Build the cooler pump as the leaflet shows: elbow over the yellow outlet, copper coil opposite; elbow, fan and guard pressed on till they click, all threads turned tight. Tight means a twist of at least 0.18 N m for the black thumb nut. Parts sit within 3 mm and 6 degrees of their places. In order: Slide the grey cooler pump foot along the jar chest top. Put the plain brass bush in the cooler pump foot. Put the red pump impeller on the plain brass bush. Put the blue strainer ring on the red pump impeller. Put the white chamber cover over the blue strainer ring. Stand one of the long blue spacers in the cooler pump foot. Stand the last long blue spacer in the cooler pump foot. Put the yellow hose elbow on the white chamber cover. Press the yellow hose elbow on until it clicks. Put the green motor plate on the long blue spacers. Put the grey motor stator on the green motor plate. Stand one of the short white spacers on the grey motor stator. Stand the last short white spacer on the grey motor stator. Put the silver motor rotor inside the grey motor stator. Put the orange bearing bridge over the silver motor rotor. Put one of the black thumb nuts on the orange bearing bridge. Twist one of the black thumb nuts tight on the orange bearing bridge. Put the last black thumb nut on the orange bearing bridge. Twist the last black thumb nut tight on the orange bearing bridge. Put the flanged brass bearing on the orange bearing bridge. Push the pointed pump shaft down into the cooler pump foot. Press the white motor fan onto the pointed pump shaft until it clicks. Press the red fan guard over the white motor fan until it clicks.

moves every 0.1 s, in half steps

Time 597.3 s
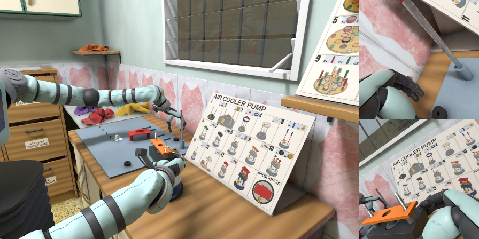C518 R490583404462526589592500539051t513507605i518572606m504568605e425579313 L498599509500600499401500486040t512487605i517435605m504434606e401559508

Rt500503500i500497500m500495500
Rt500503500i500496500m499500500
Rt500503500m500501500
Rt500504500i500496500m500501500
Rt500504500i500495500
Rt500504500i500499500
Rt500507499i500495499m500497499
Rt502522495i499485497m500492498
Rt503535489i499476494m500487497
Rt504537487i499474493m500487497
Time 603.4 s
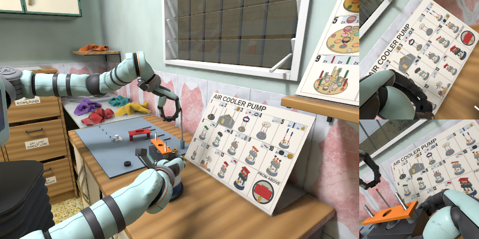C518 R490583404462526589592500539040t512514605i517566605m503566605e425579314 L493560433500600500405500468019t513477604i518447605m503445605e421540480

L491494398500492500500
L489494397500494500500
L490494400500494500500
L489496409500494500500
L491510431498494499500
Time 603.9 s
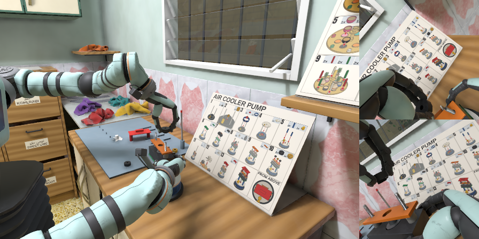C518 R490583404462526589592500539040t512514605i517566605m503566605e425579314 L491560408499600500407499463019t513477604i518447605m503445605e424535456

L493522459
L495514484
hold
hold
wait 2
L498498503
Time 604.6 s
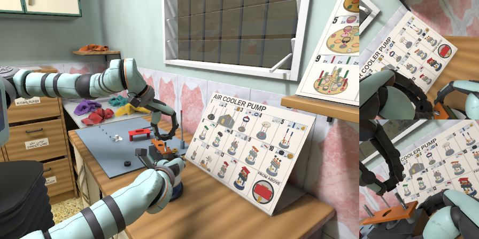C518 R490583404462526589592500539040t512514605i517566605m503566605e425579314 L491563403500600499408499461019t513477604i518447605m503445605e423536452

hold
hold
hold
L498502503
L499510502
L499512502
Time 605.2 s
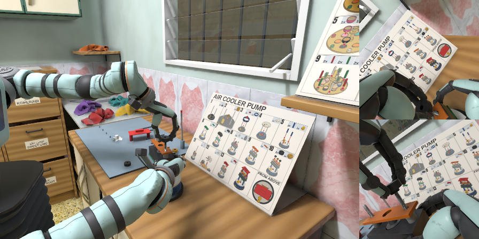C518 R490583404462526589592500539040t512514605i517566605m503566605e425579314 L491565403500600499408499461019t513477604i518447605m503445605e423536452

L497510501
L496506503
Rt502538486m501486497
hold
hold
L497506501
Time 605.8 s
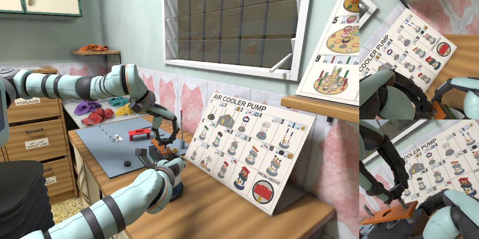C518 R490583404462526589592500539040t512514605i517566605m503566605e425579314 L491567403500600499408499461019t513477604i518447605m503445605e423538452

L497514501
L497516501
L497514501501506498500
L496508500500538500500
L495502502500572500500
